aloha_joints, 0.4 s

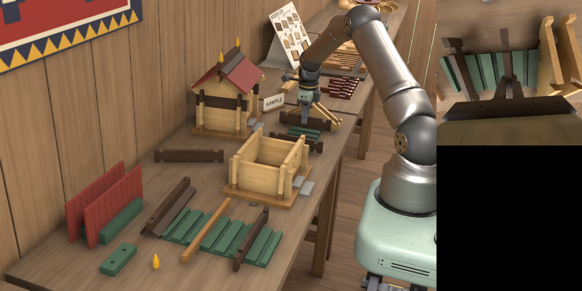R joints 52 52 -1 76 1 52 -53, 421 -505 69, 0 0 -100, -1 -100 0, 11. Torso joints 532. Base. Camera 78 1155 787, 34 -83 -45, -92 -38 1
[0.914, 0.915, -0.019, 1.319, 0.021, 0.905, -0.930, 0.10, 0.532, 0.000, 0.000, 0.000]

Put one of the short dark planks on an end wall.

[0.827, 0.682, -0.021, 1.549, 0.018, 0.910, -0.846, 0.00, 0.532, 0.000, 0.000, 0.000]
